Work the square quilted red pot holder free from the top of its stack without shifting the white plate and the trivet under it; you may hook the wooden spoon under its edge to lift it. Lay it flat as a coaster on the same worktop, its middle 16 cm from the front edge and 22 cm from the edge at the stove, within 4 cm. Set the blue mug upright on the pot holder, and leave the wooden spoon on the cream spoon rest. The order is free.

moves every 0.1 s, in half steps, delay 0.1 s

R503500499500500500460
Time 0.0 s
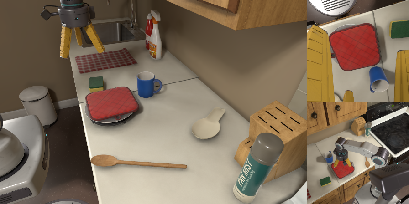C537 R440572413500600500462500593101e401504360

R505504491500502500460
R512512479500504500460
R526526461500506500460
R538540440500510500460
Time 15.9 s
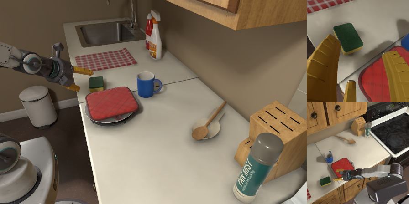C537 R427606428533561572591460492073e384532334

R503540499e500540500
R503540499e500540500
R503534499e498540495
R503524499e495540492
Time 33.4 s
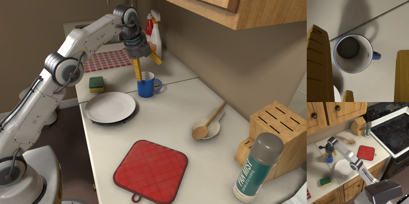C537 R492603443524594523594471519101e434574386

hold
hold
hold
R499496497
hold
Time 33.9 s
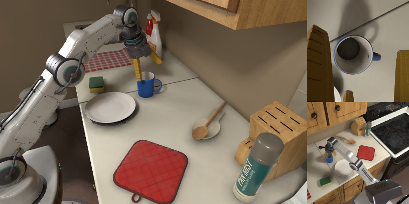C537 R492603443524594524594471519101e434574386

hold
R501500496
hold
hold
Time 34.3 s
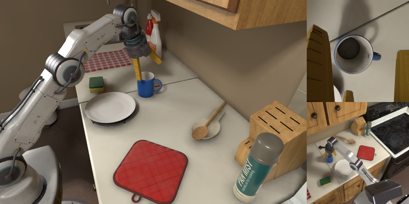C537 R492603443525594524594471519101e434574386

R503508499
R504520501497498501500
R505534504496498505500
R507548505495500507500
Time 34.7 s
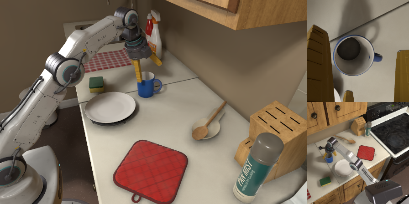C537 R492606443524595523594472520101e434574386

R506550502495500507500
R503546499496500505500
R503534499497500503500
R501522498497500503500
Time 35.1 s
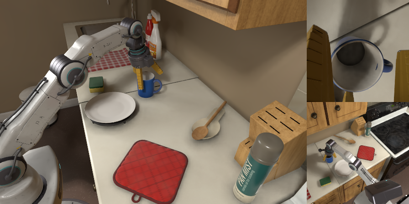C537 R493617444520596519595477520101e435577388

R501512498
hold
R501498498
R501498498500500500467
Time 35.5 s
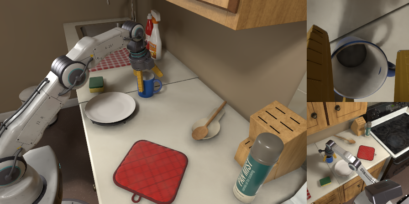C537 R493619444519597518595478521101e436578388

hold
hold
hold
hold
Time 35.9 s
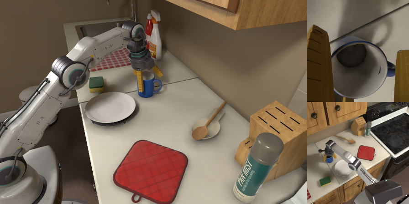C537 R493619444518597518595478521099e436578388

hold
hold
hold
hold
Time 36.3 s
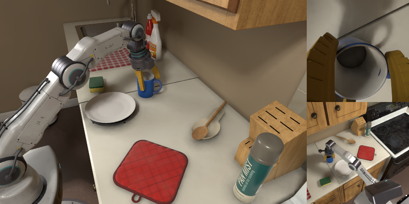C537 R493619444518597518595478521079e436578388

hold
hold
hold
R499490497
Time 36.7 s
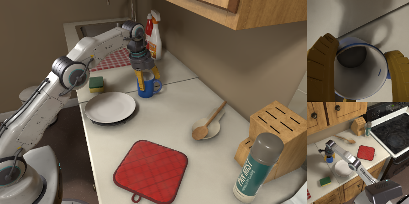C537 R493619444518597517595478521078e436578389

R494478493
R486458486
R482448480
R482452480
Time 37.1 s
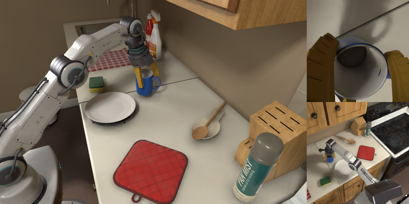C537 R491613442518597518595478521078e435577388

R486466482
R492484488
hold
hold
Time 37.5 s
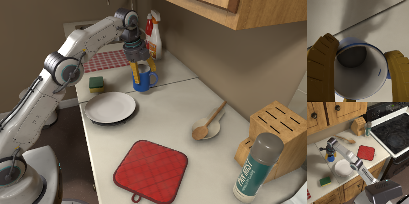C537 R489607440518597518595478521078e433573386

hold
R506496483500504500500
R515494467500508500500
R525490441500512500500
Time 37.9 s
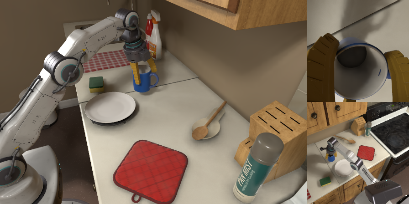C537 R490607437519597517596478518078e433572384

R536488419500516500500
R539486404500520500500
R540486397500522500500
R537488394500522500500
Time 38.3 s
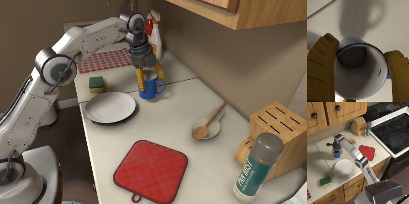C537 R497605420521597515597478506078e433567376

R532490390500522500500
R528492389500524500500
R522492388500524500500
R515494388500524500500
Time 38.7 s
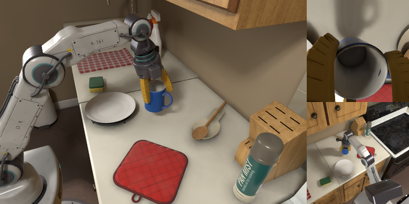C537 R503604398523597511597478489078e431561364

R510496386500524500500
R504500386500524500500
R497502387499524502500
R490502387499524502500
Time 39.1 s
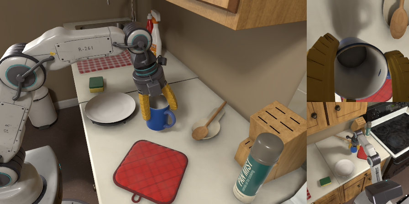C537 R504604371524597506593479469078e425555351

R488502388500524500500
R485504389500524500500
R487508396500524500500
R491524419500518500500
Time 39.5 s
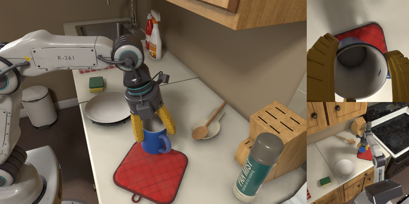C537 R501605348525597501585478453078e419551344

R493538446500512500500
R496540471499506502500
R500534489
R501522496
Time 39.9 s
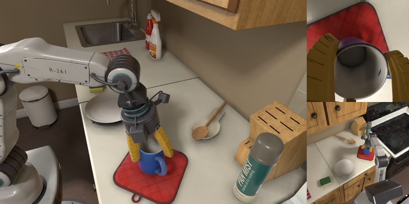C537 R500613341525597500583479448078e418551342

R501512498500500500518
R500504500
hold
hold
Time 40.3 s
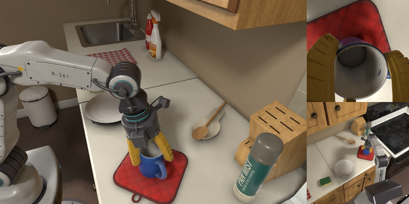C537 R500616341525597500583479448078e419551342

hold
hold
hold
hold
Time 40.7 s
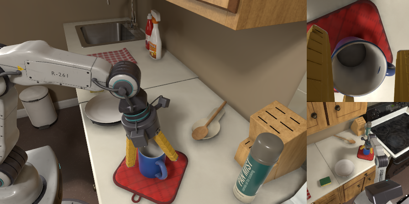C537 R500615341525597500583479448101e419551342

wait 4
R500502500
hold
R500502500
hold
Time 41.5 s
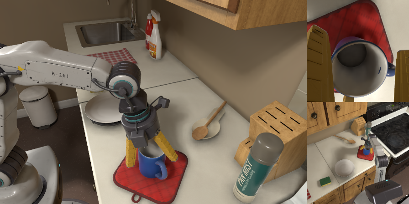C537 R500616341525597500583479448101e419551342

hold
R500490500
R500478500
R497458501
R494442500
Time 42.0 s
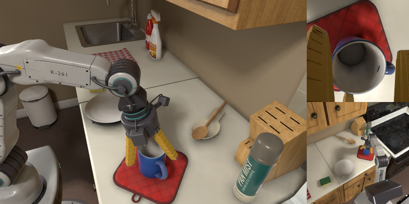C537 R500612341525597500583479448101e418551342

R479430498
R466426500
R457430500
R457440500
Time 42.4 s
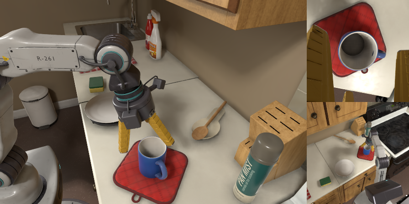C537 R495599341525597500583478448101e414550342

R466456500
R479472498
R492488499
hold
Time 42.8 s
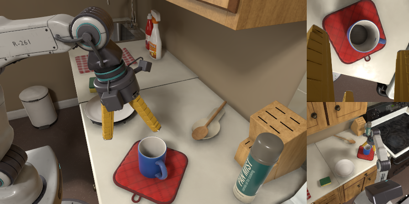C537 R487589341525597500583478448101e409548342

hold
hold
hold
hold
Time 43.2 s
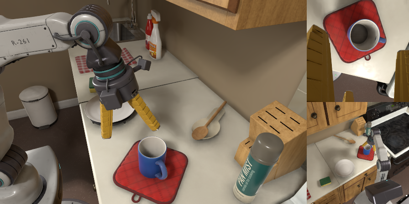C537 R487588341525597500583479448101e409548342

hold
hold
hold
hold
